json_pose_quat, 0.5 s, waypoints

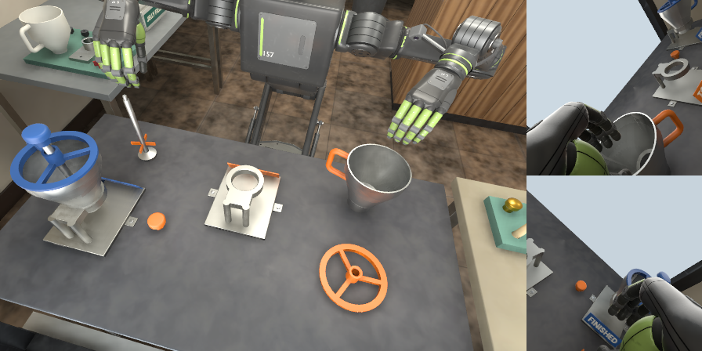R 461 -239 266, 5 2 -100, 98 19 6, 41, tips 15 20 124, 21 75 125, 4 77 125, -12 75 122, -27 78 109. L 382 325 206, 24 -13 -96, -86 43 -27, 36, tips 15 -21 124, 21 -74 126, 4 -71 125, -12 -72 122, -27 -75 109. Base. Camera 918 151 632, -60 -14 -79, -28 96 5
{"right": {"position": [0.461, -0.239, 0.266], "rotation": [0.015, 0.635, 0.772, 0.025], "gripper": 0.041, "thumb": [0.015, 0.020, 0.124], "index": [0.021, 0.075, 0.125], "middle": [0.004, 0.077, 0.125], "ring": [-0.012, 0.075, 0.122], "little": [-0.027, 0.078, 0.109]}, "left": {"position": [0.382, 0.325, 0.206], "rotation": [0.068, -0.521, 0.843, -0.118], "gripper": 0.036, "thumb": [0.015, -0.021, 0.124], "index": [0.021, -0.074, 0.126], "middle": [0.004, -0.071, 0.125], "ring": [-0.012, -0.072, 0.122], "little": [-0.027, -0.075, 0.109]}, "base": [0.000, 0.000, 0.000]}

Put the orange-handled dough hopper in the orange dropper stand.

{"right": {"position": [0.471, -0.292, 0.237], "rotation": [0.020, 0.609, 0.792, 0.032], "gripper": 0.038, "index": [0.021, 0.073, 0.125], "middle": [0.004, 0.074, 0.125], "ring": [-0.012, 0.074, 0.122], "little": [-0.027, 0.075, 0.109]}, "left": {"position": [0.382, 0.324, 0.186], "rotation": [0.075, -0.493, 0.856, -0.133], "gripper": 0.027, "thumb": [0.015, -0.029, 0.123], "index": [0.021, -0.066, 0.124], "middle": [0.004, -0.068, 0.125], "ring": [-0.012, -0.071, 0.122], "little": [-0.027, -0.072, 0.109]}}
